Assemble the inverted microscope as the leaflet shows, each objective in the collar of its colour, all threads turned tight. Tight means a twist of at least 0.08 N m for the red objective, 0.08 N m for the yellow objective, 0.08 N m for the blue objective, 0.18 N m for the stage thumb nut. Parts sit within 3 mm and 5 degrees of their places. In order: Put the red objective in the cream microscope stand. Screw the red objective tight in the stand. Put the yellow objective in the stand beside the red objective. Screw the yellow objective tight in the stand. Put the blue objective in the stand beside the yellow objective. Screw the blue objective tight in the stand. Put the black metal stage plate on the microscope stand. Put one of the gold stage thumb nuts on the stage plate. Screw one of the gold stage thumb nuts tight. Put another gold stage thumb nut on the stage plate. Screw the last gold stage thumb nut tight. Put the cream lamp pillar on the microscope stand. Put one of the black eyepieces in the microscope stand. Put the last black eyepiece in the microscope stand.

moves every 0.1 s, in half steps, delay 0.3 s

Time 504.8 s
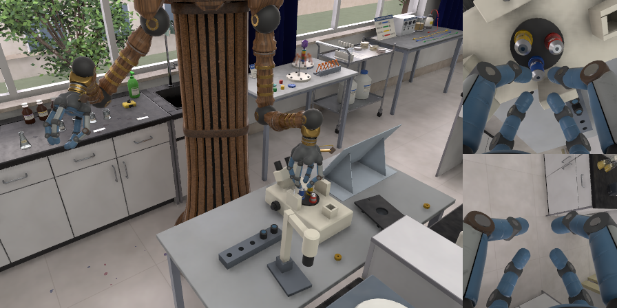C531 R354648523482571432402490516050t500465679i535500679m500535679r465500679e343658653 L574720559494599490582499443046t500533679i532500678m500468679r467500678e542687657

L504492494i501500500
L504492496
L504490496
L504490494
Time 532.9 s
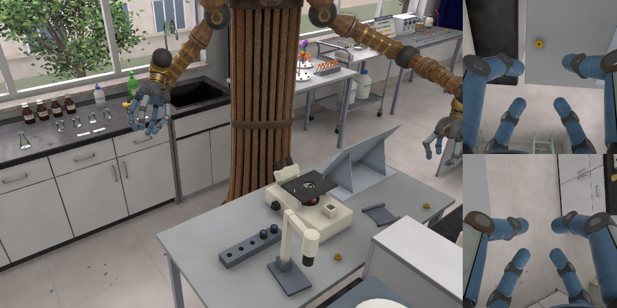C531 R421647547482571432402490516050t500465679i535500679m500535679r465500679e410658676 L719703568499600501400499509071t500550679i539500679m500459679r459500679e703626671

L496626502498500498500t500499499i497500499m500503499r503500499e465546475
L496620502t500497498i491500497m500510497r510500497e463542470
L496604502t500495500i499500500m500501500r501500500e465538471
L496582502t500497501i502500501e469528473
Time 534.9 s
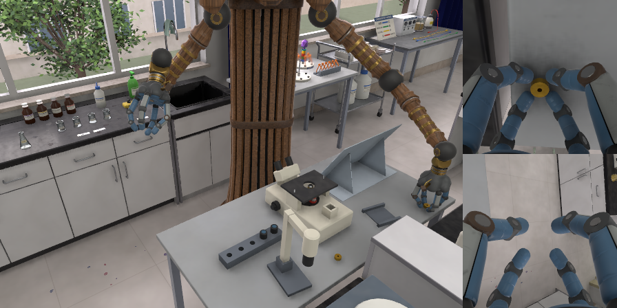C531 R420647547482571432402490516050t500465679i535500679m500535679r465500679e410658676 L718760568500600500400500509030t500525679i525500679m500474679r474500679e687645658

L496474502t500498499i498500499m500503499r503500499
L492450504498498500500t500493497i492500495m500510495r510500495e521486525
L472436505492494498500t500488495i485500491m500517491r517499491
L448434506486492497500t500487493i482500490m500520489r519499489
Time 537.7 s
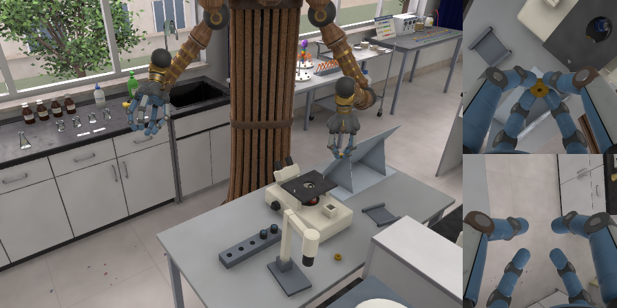C531 R420647547482571432402490516050t500465679i535500679m500535679r465500679e410658676 L608696571503599491414498450019t500519678i519500678m500479679r480500679e658668656

L496536504e492508508
L502514502
hold
L502498502500500502500
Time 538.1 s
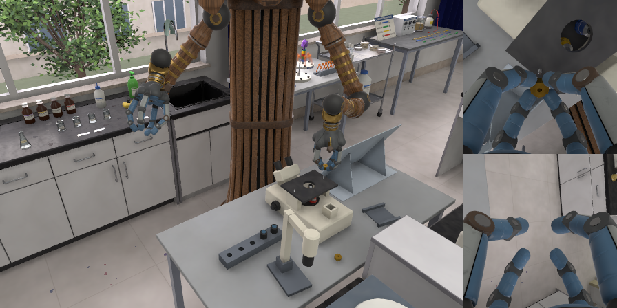C531 R420648547482571432402490516050t500465679i535500679m500535679r465500679e410658676 L598709572501600501417501445019t500519678i519500678m500480679r480500679e652671655

L502498502
hold
L504504504500498500500
L504514504500494500500
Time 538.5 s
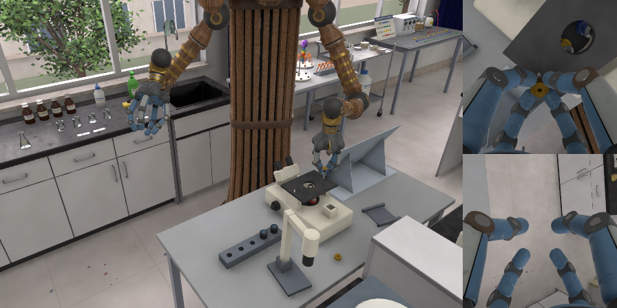C531 R420647547482571432402490516050t500465679i535500679m500535679r465500679e410658676 L598711572500600500417500445019t500519678i519500678m500480679r480500679e652671656

L504520504498490500500
L504520504498488500500
L502516504500492500500
L502512504
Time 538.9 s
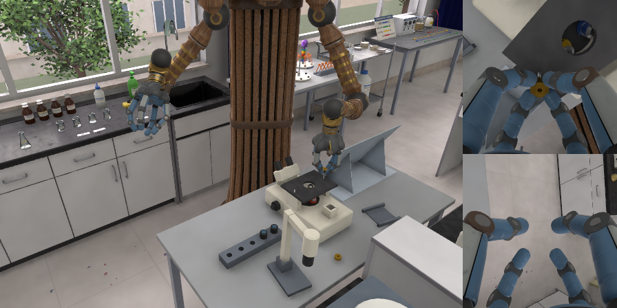C531 R420647547482571432402490516050t500465679i535500679m500535679r465500679e410658676 L598713572500600501418500442019t500519678i519500678m500480679r480500679e650673658

L502510502
L502510502
L502510502
L502508502e504498502
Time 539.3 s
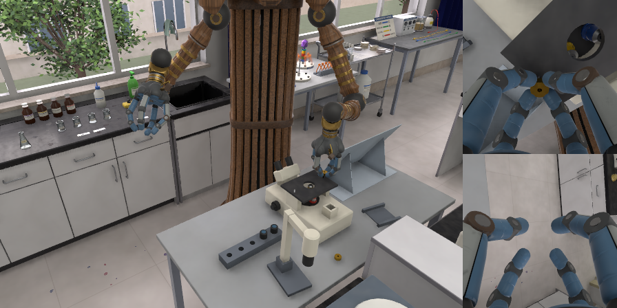C531 R420647547482571432402490516050t500465679i535500679m500535679r465500679e410658676 L598716572500600500421500438019t500519678i519500678m500480679r480500679e649674659

L502504502e504496500
L502502504t500489494i485502492m501518490r517497490e502498500
Lt500488494i483502491m501520489r519497489e500500498
hold
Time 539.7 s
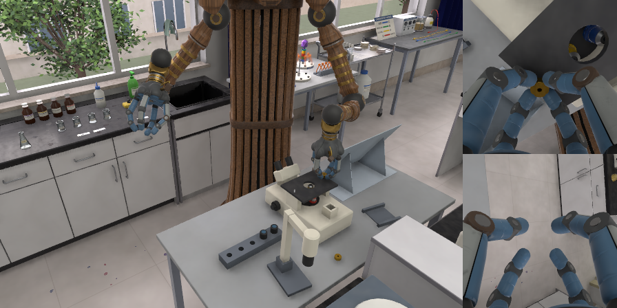C531 R420647547482571432402490516050t500465679i535500679m500535679r465500679e410658676 L599719572500600500421500438019t500519678i519500678m500480679r480500678e649674660

hold
L502502502500514500500
L502500502500536500500
L504500502500564500500e551468476
L504500502500588502500
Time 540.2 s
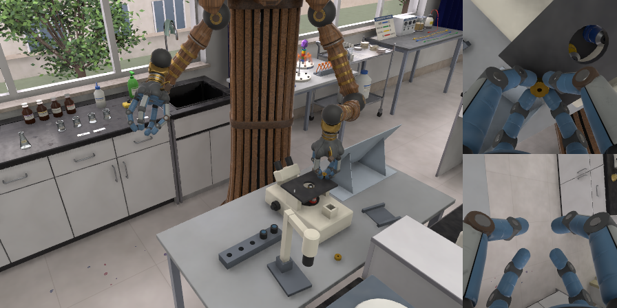C531 R420648547482571432402490516050t500465679i535500679m500535679r465500679e410658676 L599719572500600500421500438019t500519679i520500678m500480679r480500678e649674660

L504500502500602502500e572442459
L504498502500608500500
L504498502500608500500e564432453
L504498500500606502500
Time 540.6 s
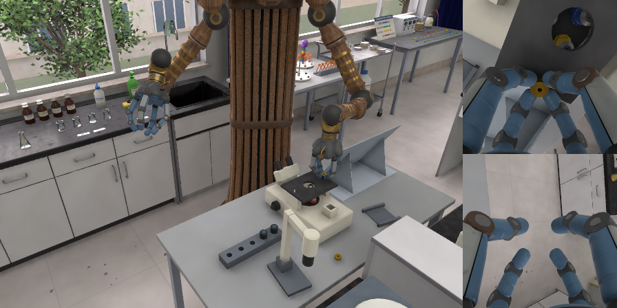C531 R420648547482571432402490516050t500465679i535500679m500535679r465500679e410658676 L598719572500600500402500479019t500519679i520500678m500480679r480500678e658668656

L504498500500606502500e550430452
L504498500500608500500
L504498500500608500500
L504498500502606500500e530428451
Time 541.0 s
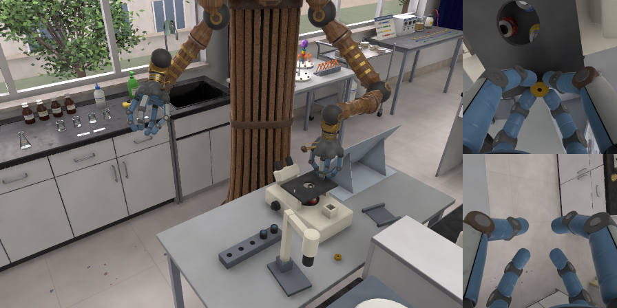C531 R420647547482571432402490516050t500465679i535500679m500535679r465500679e410658676 L599719572500600500417500556019t500519679i520500678m500480679r480500678e672654647

L504498500502606500500
L502498500500608500500e520428453
L502498500500608502500t500488493m500519489r518498490
L502498502500608502500
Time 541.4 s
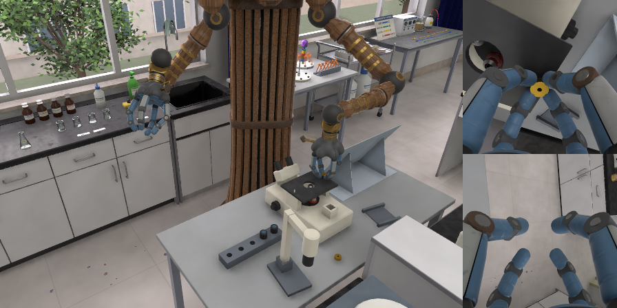C531 R420647547482571432402490516050t500465679i535500679m500535679r465500679e410658676 L599719573500600500493500600019t500519679i520501678m500480679r480500678e682635634

L502498502500608500500e506434456
L502498500500606500500
L502498500500604500500e498438458
L502498502500604500500
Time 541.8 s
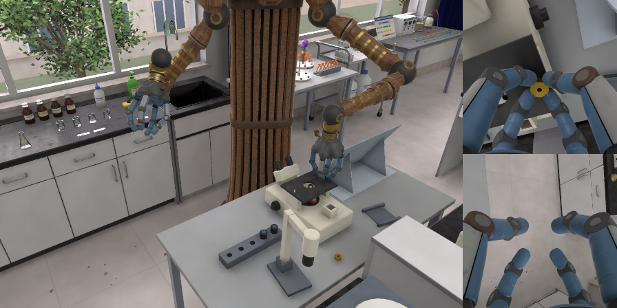C531 R420647547482571432402490516050t500465679i535500679m500535679r465500679e410658677 L599719573500600500568500573019t500519678i520500678m500480679r480500678e685620625

L502498502500602500500e492442462
L502498502500602500500
L502498502500602500500
L502498502500600500500e485448467
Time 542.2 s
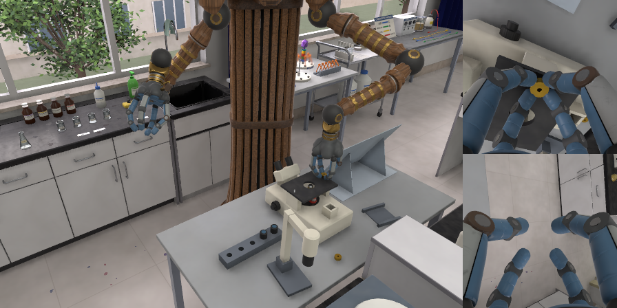C531 R420647547482571432402490516050t500465679i535500679m500535679r465500679e410658676 L599719572500600500599500512019t500519678i520500678m500480679r480500678e685611619

L502498502500600500500
L502498502500602500500
L502498502500602500500e477454469
L502498502500600500500
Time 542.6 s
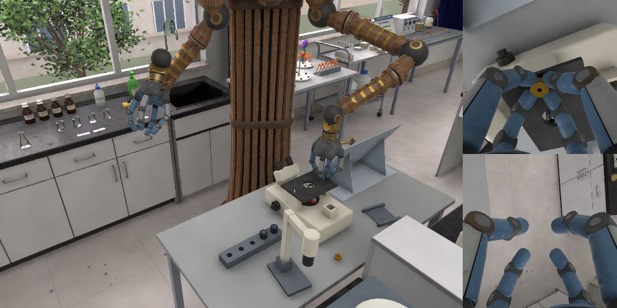C531 R420647547482571432402490516050t500465679i535500679m500535679r465500679e410658677 L599719572500600500580500440019t500519678i519500678m500480679r480500678e682599612

L502498502500600500500
L502498502500602500500e475454473
L502498502500602500500
L502498502500600500500
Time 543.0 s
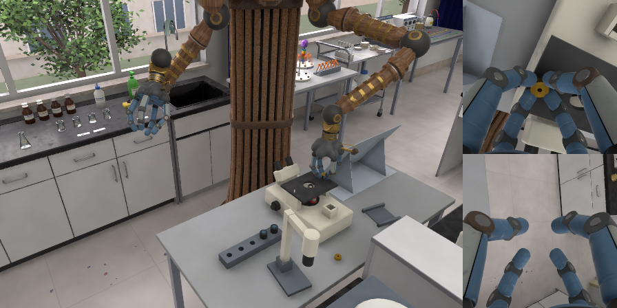C531 R420647547482571432402490516050t500465679i535500679m500535679r465500679e410658677 L599719572500600500515500401019t500519678i519500678m500480679r480500678e678588605

L502498502500598500500t500490495i486501493m501516492r515498492
L504498502500582500500t500496498i495501497m500506497r506499497
L504498502500560500500t500501500i501500500m500499500r499500500e479476485
L504498502500514500500t500501500i501500500m500499500r499500500
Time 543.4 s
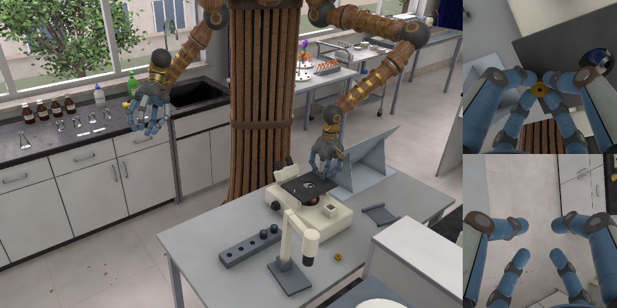C531 R420647547482571432402490516050t500465679i535500679m500535679r465500679e410658676 L599719572500600500442500419019t500519678i519500678m500480679r480500678e672579600

L502498504500468500500t500501500i502500500m501498500r499499500
L502500504500434500500t500502499i502500499m500498499r499499499
L502500502500412500500t500504499i505500499m500495499r496500499e519534515
L502500502500402500500t500505499i505500500m500496500
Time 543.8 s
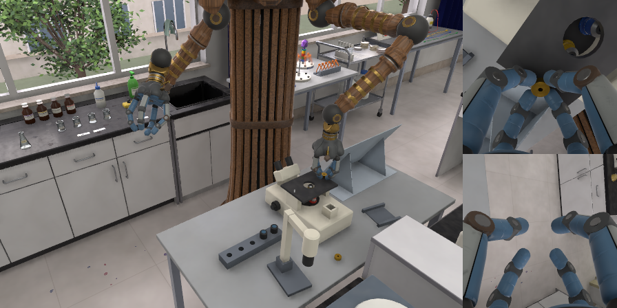C531 R420647547482571432402490516050t500465679i535500679m500535679r465500679e410658677 L599719572500600500414500449023t500521679i521500679m499478679r478501679e669575597

L500500504500400500500t500503500i504500501r496500500
L502498502500400500500r498500501e523542523
L502500502500400500500
L500500502500402500500
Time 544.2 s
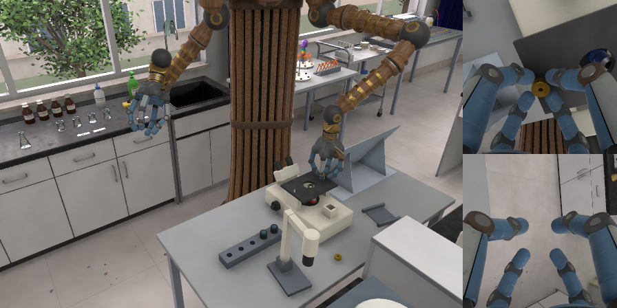C531 R420647547482571432402490516050t500465679i535500679m500535679r465500679e410659676 L599719572500600500459500409031t500526678i525500678m500474678r475500678e674581601

L500500502498402500500e515544523
L500498502498402500500
L502500504500400500500
L500500502500400500500e511552526
